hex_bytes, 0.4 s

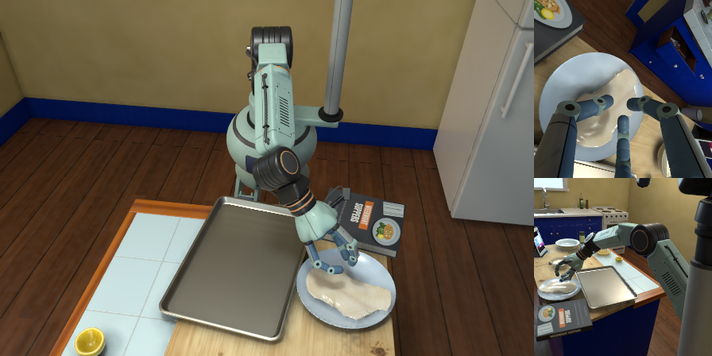R 173 733 638, 60 74 -32, -17 -27 -95, 24, tips 0 -24 146, 13 7 144, -18 11 144. Camera 1744, 1 62 78, 100 -1 0

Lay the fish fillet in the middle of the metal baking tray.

7FB8047EE800800800BFF800800800800800800800800800
